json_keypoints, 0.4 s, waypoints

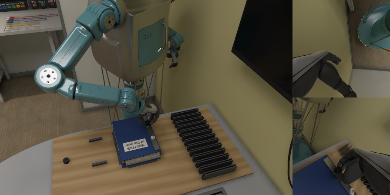R 309 -249 841, -1 -1 -100, 36 93 -1, 17, tips 14 31 124, 23 64 125, 6 63 124. L 15 318 785, -80 14 -59, -60 -29 75, 96, tips 15 12 123, 21 -106 124, 4 -106 125. Base. Camera 728 -795 1592, -47 59 -66, 77 63 2
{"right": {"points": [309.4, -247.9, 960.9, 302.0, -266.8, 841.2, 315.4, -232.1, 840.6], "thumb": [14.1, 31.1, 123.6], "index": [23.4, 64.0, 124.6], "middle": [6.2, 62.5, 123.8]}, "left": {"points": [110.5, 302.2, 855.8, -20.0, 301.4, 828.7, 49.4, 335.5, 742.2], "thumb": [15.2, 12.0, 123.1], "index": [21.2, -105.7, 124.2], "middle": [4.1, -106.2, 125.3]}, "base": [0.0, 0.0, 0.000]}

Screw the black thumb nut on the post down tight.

{"right": {"points": [308.2, -247.1, 961.9, 297.7, -250.9, 841.9, 318.7, -243.8, 841.9], "thumb": [17.1, 44.0, 120.3], "index": [22.4, 57.2, 122.7], "middle": [6.0, 58.5, 122.3]}, "left": {"points": [110.3, 302.1, 856.1, -20.1, 301.3, 828.6, 49.4, 335.5, 742.3]}}
